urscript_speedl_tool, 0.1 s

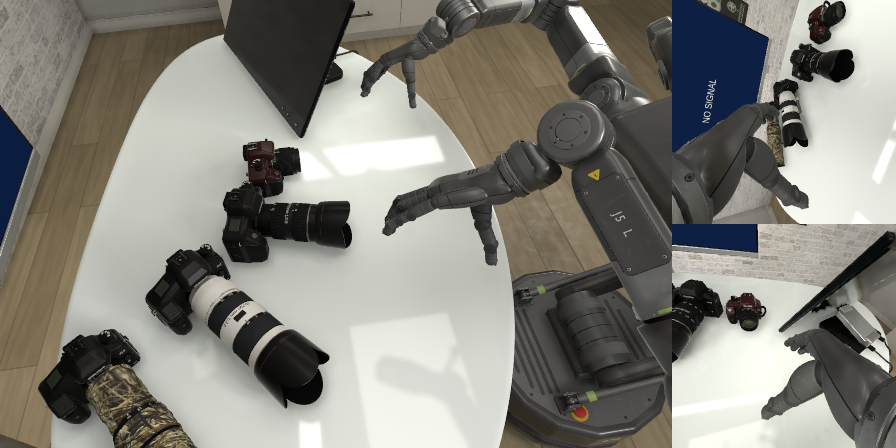R 92 656 864, -20 89 -41, -92 -3 39, 96, tips 15 -12 123, 21 106 124, 4 106 125, -13 107 122, -28 104 102. L 124 533 365, -21 90 -39, 90 3 -43, 96, tips 15 24 116, 21 -118 116, 4 -119 118, -13 -120 114, -28 -116 94. Camera 1564, -4 79 61, 100 5 0

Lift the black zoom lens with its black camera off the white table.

speedl(in_tool([0.060, 0.024, 0.033, -0.08, 0.09, 0.22]), a=5) # right
rq_move(0) # right
set_thumb([0.000, 0.000, 0.000]) # right
set_index([0.000, 0.000, 0.000]) # right
set_middle([0.000, 0.000, 0.000]) # right
set_ring([0.000, 0.000, 0.000]) # right
set_little([0.000, 0.000, 0.000]) # right
speedl(in_tool([0.015, -0.007, -0.009, 0.06, -0.18, 0.21]), a=5) # left
rq_move(0) # left
set_thumb([0.000, 0.000, 0.000]) # left
set_index([0.000, 0.000, 0.000]) # left
set_middle([0.000, 0.000, 0.000]) # left
set_ring([0.000, 0.000, 0.000]) # left
set_little([0.000, 0.000, 0.000]) # left
